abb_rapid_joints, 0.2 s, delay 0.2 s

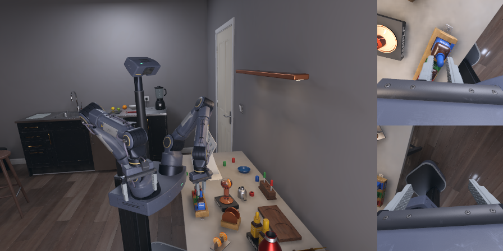R joints -5 -20 -26 111 -28 81 13, 240 -411 328, 0 0 -100, -50 -87 0, 110. L joints -22 44 23 113 -44 48 38, 337 -27 132, 1 0 -100, -63 -77 -1, 25. Torso joints 575. Base. Camera 759 -1059 808, -41 88 -26, 91 41 -4
T_ROB_R: MoveAbsJ [-5.1,-20.3,-25.9,111.1,-27.8,81.0,13.0], vmax, fine, tool0;
T_ROB_R: g_MoveTo 110.0;
T_ROB_L: MoveAbsJ [-21.9,44.5,22.8,113.1,-44.0,48.1,37.7], vmax, fine, tool0;
T_ROB_L: g_MoveTo 24.7;
Set_torso [575.3];
Set_base [0.0,0.0,0.0];

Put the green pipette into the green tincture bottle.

T_ROB_L: MoveAbsJ [-18.9,35.3,25.8,109.9,-35.8,57.6,33.9], vmax, fine, tool0;
